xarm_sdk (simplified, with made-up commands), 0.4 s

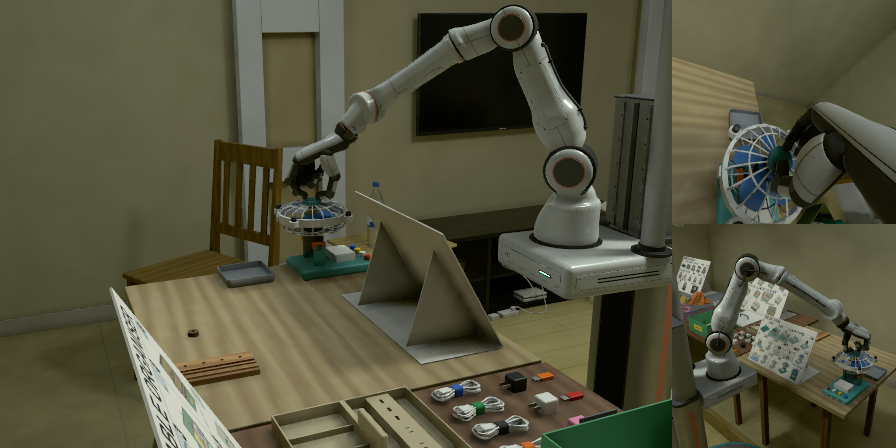R 591 -388 202, 5 -4 -100, 84 -53 6, 7, tips 24 46 153, 26 87 156, 9 62 106, -14 57 94, -31 56 85. Base. Camera 1097 1403 631, -29 -92 -26, -95 31 -1
arm.set_servo_cartesian([591.2, -388.0, 202.2, 176.3, 0.2, 57.6])
arm.set_gripper_position(42)
arm.move_thumb(24.2, 46.2, 152.6)
arm.move_index(25.5, 86.8, 155.6)
arm.move_middle(9.0, 61.6, 105.6)
arm.move_ring(-14.1, 57.2, 93.8)
arm.move_little(-30.6, 55.8, 84.6)
base.move(0.0, 0.0, 0.0)

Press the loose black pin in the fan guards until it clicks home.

arm.set_servo_cartesian([589.9, -386.1, 183.8, 176.6, 0.2, 57.7])
arm.set_gripper_position(10)
arm.move_thumb(24.9, 51.4, 152.0)
arm.move_index(26.2, 81.8, 154.0)
arm.move_middle(9.1, 61.7, 101.6)
arm.move_ring(-14.1, 57.2, 89.8)
arm.move_little(-29.6, 55.8, 81.6)
base.move(0.1, 0.2, 0.0)
